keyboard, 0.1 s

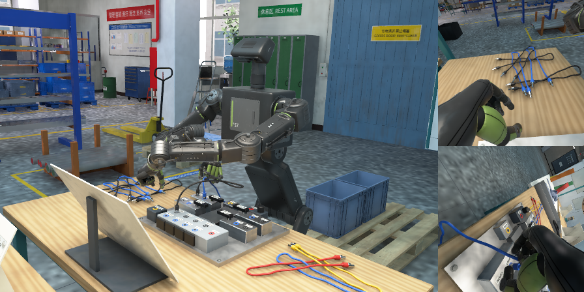R -29 512 1535, -17 94 -29, 84 -1 -54, 12, tips 17 28 106, 17 67 108, 6 44 74, -10 40 66, -22 39 59. L -221 492 1447, 25 87 42, 86 0 -51, 15, tips 15 -26 124, 15 -69 126, 6 -43 74, -10 -40 66, -22 -38 59. Base. Camera 612, 1 23 97, 100 -3 0

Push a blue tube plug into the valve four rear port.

R> x6
